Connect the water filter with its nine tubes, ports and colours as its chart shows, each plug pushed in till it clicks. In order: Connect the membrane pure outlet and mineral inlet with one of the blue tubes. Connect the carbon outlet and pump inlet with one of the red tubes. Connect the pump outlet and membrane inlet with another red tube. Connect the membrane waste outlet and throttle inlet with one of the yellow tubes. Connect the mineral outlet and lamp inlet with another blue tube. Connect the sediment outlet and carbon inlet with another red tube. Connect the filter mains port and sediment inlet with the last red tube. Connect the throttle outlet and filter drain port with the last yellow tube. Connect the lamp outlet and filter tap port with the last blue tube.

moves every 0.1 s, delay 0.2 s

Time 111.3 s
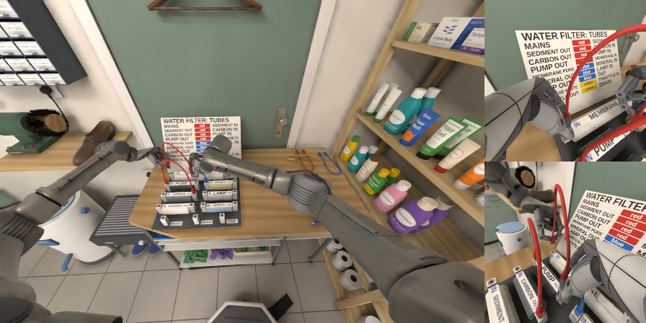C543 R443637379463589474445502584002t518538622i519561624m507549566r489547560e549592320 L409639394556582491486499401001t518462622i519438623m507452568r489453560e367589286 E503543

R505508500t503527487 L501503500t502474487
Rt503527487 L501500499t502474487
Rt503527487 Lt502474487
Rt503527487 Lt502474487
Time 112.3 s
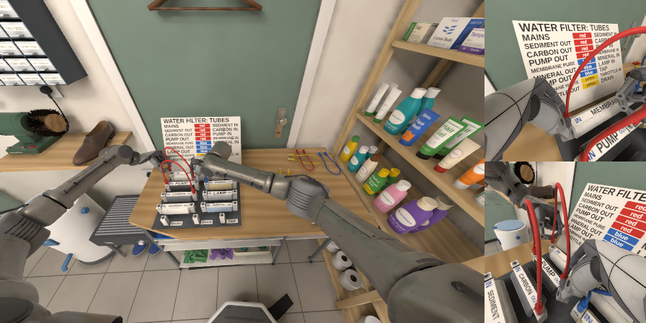C543 R443642379463589474446502584001t518538622i519561624m507549567r489547560e548595318 L409643394556582491486499401001t518462622i519438623m507452568r489453560e368591286 E503543

Rt503527487 Lt502474487
Rt503527487 Lt502474487
Rt503527487 Lt502474487
R504501500t503527487 L500500499t502474487
R505503500t503527487 L499501499t502474487
R506505501t503527487 L500501498t502474487
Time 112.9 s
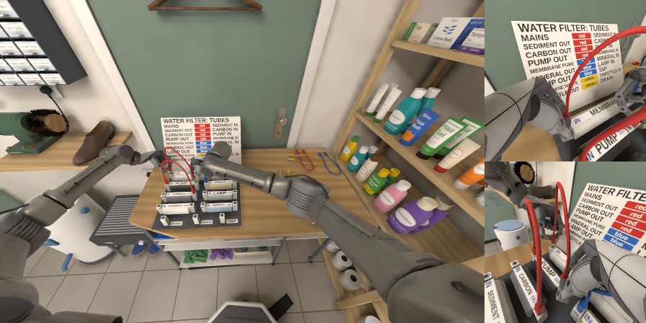C543 R443642379463589474446502584001t518538622i519561624m507549567r489547560e548595318 L410642395556582491486499401001t518462622i519438623m507452568r489453560e368591286 E503543

R507505501t503527487 L501500498t502474487
R506504500t503527487 L501500499t502474487
R505505500t503527487 L501502499t502474487
R504506499t503527487 L502503499t502474487
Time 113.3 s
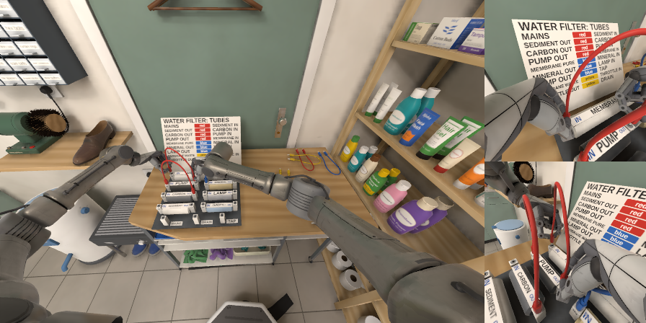C543 R444644379463589474446502584002t518538622i519561624m507549567r489547560e549596318 L409643394556582491486499401001t518462622i519438623m507452568r489453560e368592286 E503543

R504506499t503527487 L501503499t502474487
R504505500t503527487 L501502499t502474487
R504506500t503527487 L501503499t502474487
R503506500t503527487 L501503499t502474487
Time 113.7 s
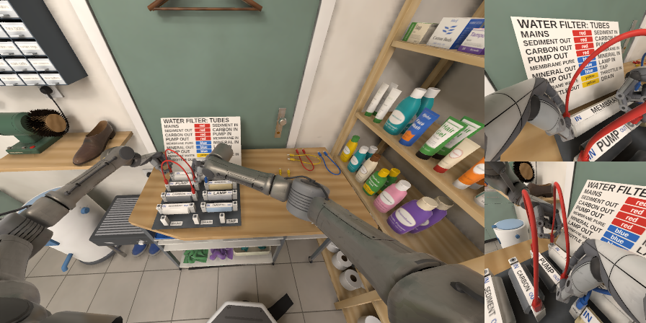C543 R444645380463589474445502584002t518538622i519561624m507549567r489547560e548596318 L409645395556582491486499401001t518462622i519438623m507452568r489453560e369592287 E503543

Rt503527487 Lt502474487
R501499500500500500500t503527488 L501499500t502474487
R502499500t503527488 Lt502474487
Rt503527487 Lt502474487
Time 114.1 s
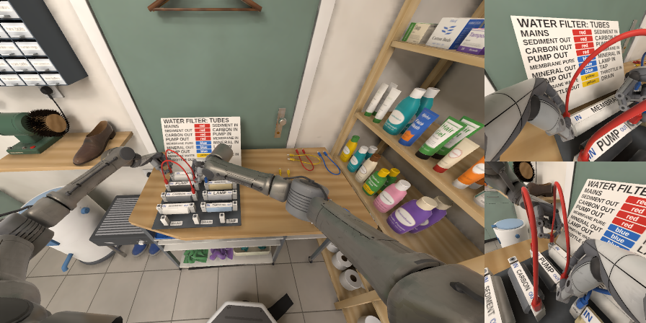C542 R444646380463589474445502584002t518538622i519561624m507549567r489547560e548596318 L409645395556582491486499401001t518462622i519438623m507452568r489453560e369593287 E503543

Rt503528487 L501499499t502474487
Rt503528487 Lt502474487
Rt503528487 Lt502474487
R504501500t503528487 Lt502474487
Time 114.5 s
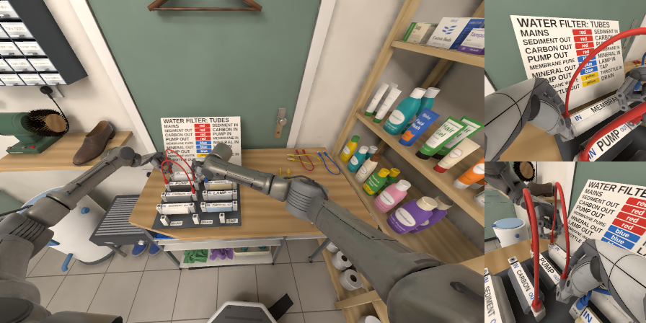C543 R444645380464590475445502584002t517537622i519561624m507549567r489547560e548596318 L409645395556582491486499401001t518462622i519438623m507452568r489453560e369593287 E503543

R505500500499501502500t503528487 Lt502474487
R505499500t503528487 Lt502474487
R505499500499500501500t503528487 Lt502474487
R506499500t503528487 Lt502474487
R506501500t503528487 Lt502474487
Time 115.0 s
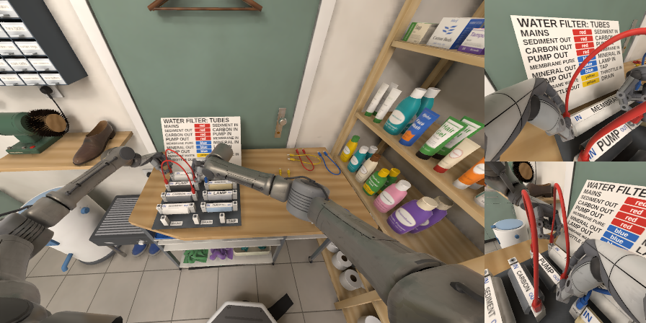C543 R444645380463589475446501584002t517537622i519561624m507549567r489547560e548596318 L409645394556582491486499401001t518462622i519438623m507452568r489453560e369593287 E503543

R505503500t503528487 Lt502474487
R505505500t503528487 Lt502474487
R505506500t503528487 Lt502474487
R505507500t503528487 Lt502474487
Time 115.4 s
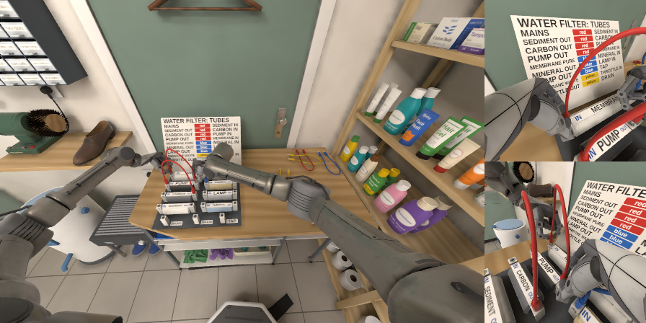C543 R444644380463589474446502584002t517537622i519561624m507549567r489547560e549596318 L409645394556582491486499401001t518462622i519438623m507452568r489453560e369593287 E503543

R501498499500500500500t503528487 Lt502474487
Rt503528487 Lt502474487
Rt503528487 Lt502474487
Rt503528486 Lt502474487
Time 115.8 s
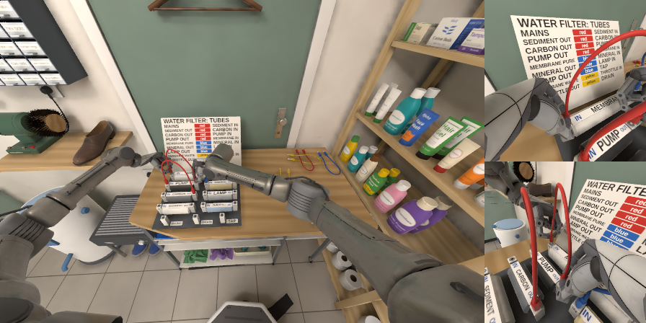C543 R444645380463590475445501584001t518538622i519561624m507549567r489547560e548596318 L409645395556582491486499401001t518462622i519438623m507452568r489453560e369593287 E503543

Rt503528486 Lt502474487
Rt503528487 Lt502474487
Rt503528487 Lt502474487
Rt503528487 Lt502474487
Rt503528486 Lt502474487
R504502500t503528486 Lt502474488
Rt503528487 Lt502474488
R504502499t503528487 Lt502474487
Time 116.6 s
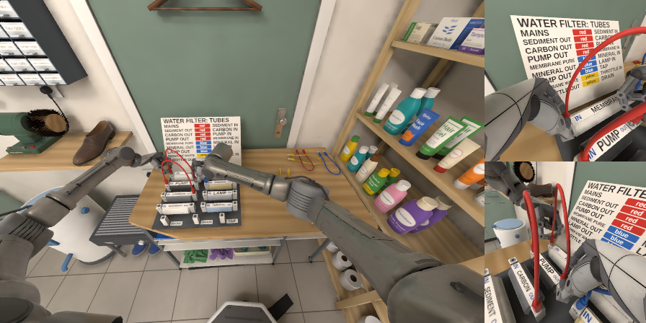C543 R444644379464590475445501584001t518538622i519561624m507549567r489547560e548596318 L409645394556582491486499401001t518462622i519438623m507452568r489453560e369593286 E503543

R503502499t503528487 Lt502474487
R503503500t503528487 Lt502474487
R503501500t503528487 Lt502474487
R504500500t503528487 Lt502474487
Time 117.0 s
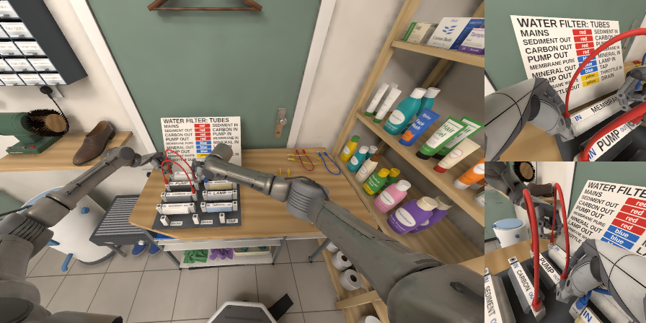C543 R444645379464590475445501584001t518538622i519561624m507549567r489547560e548597318 L409645394556582491486499401001t518462622i519438623m507452568r489453560e369593287 E503543

R504501500t503528487 Lt502474487
R504502499t503528487 Lt502474488
R503503499t503528487 Lt502474488
Rt503528487 Lt502474488i505525483
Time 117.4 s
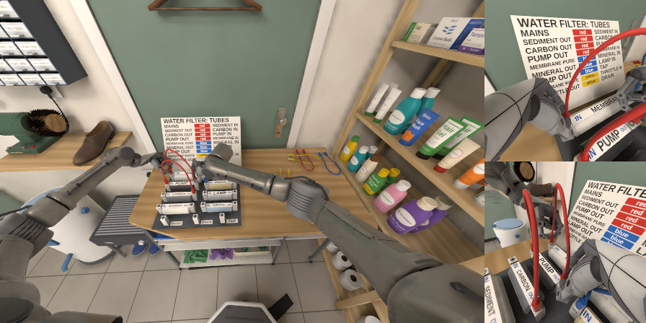C543 R444645379464590475445501584001t518538622i519561624m507549567r489547560e548596318 L409645394556582491486499401001t518462622i519438623m507452568r489453560e369593287 E503543

Rt503528487 L501499499t502474487
R504501499t503528487 Lt502474487
Rt503528487 Lt502474488i505525483
R503502499t503528486 Lt502474488
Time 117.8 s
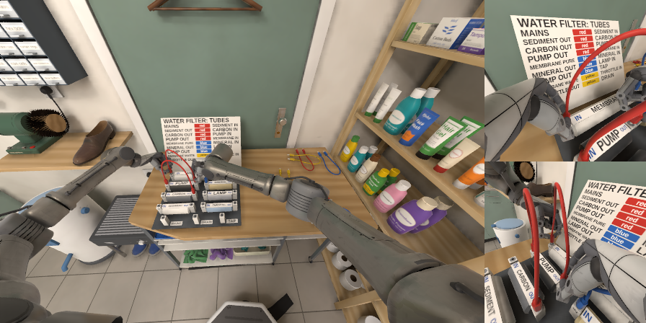C543 R444645379464590475445501584001t518538622i519561624m507549567r489547560e548597318 L409645394556582491486499401001t518462622i520438623m507452568r489453560e369593287 E503543

Rt503528486 Lt502474488
R503503499t503528486 Lt502474487
Rt503528487 Lt502474487
R503504500t503528487 Lt502474487
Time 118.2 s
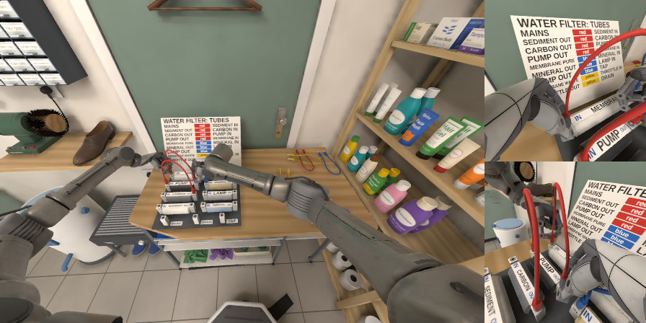C543 R444645379464590475445501584001t518538622i519561624m507549567r489547560e548597318 L409645394556582491486499401001t518462622i519438623m507452568r489453560e369593286 E503543

Rt503528487 Lt502474488
R503504499500499500500t503528487 Lt502474488
R503505499500499499500t503528487 Lt502474488
R503506500499500499500t503528487 Lt502474487
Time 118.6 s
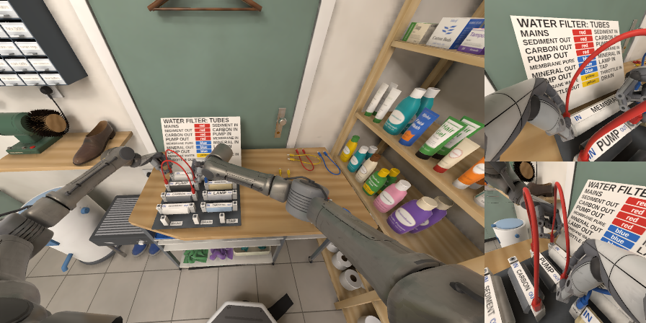C543 R444645380464590475445501584001t518538622i519561624m507549567r489547560e548597318 L409645395556582491486499401001t518462622i519438623m507452568r489453560e369593287 E503543

R503506500499500499500t503528487 Lt502474487
R503505499t503528487 Lt502474487
R503506499499499500500t503528487 Lt502474488
R503506499499499499500t503528487 Lt502474488
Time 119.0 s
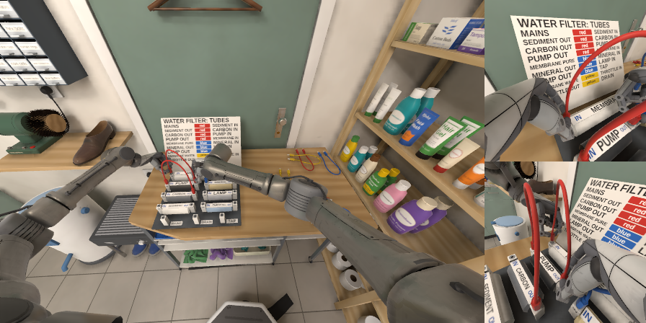C543 R444646380466591475445502583001t518538622i519561624m507549567r489547560e547596318 L409645395556582491486499401001t518462622i519438623m507452568r489453560e369593287 E503543

R503507499499500499500t503528487 Lt502474487
R503507499499500499500t503528487 Lt502474487
R503507499t503528487 Lt502474487
R503507499499500499500t503528487 Lt502474487
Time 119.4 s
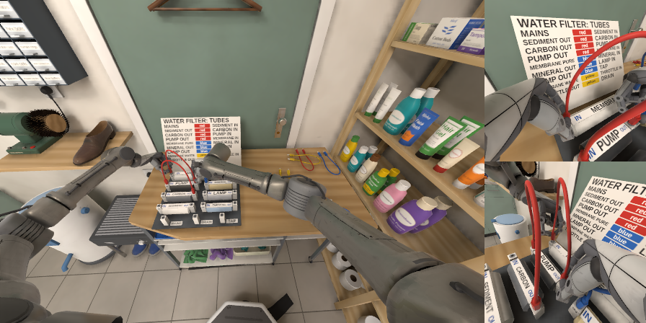C543 R443647380468591475444503583002t518538622i519561624m507549567r489547560e546595318 L409645395556582491486499401001t518462622i519438623m507452568r489453560e369593287 E503543

R503508499t503528487 Lt502474488
R503508499499500499500t503528487 Lt502474488
Rt503528488 Lt502474487
Rt503528488 Lt502474487
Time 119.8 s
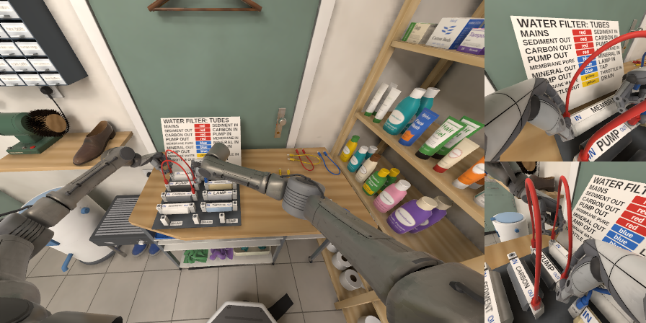C542 R443647380470592475444504583001t518538622i519561623m507549567r489547560e545595319 L409645395556582491486499401001t518462622i519438623m507452568r489453560e369593287 E503543

R504507499499500500500t503528487 Lt502474487
R504505499t503528487 Lt502474487
R504504499t503528487 Lt502474488
R504504499499500500500t503528487 Lt502474488
R504503499t503528487 Lt502474488
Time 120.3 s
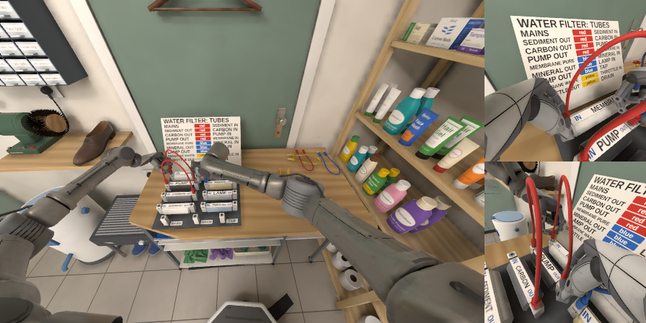C543 R443647380471592475444505583002t518537622i519561624m507549567r489547560e544594319 L409645395556582491486499401001t518462622i519438623m507452568r489453560e369593287 E503543

Rt503528487 Lt502474487
Rt503528487 Lt502474487
Rt503528487 Lt502474488
R503503499t503528487 Lt502474488
R503504499t503528487 Lt502474488
Rt503528487 Lt502474487
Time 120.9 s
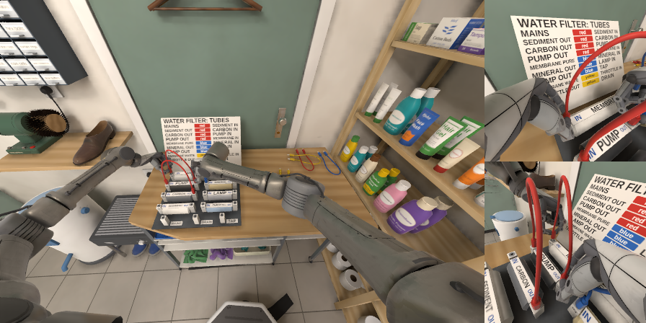C543 R444647380471592475444505583002t518537622i519561624m507549567r489547560e545594319 L409645395556582491486499401001t518462622i519438623m507452568r489453560e369593287 E503543

R503505499t503528487 Lt502474487
R501499499500500500500t503528487 L501499499t502474488
Rt503528487 Lt502474488
Rt503528487 Lt502474488
Rt503528487 Lt502474487
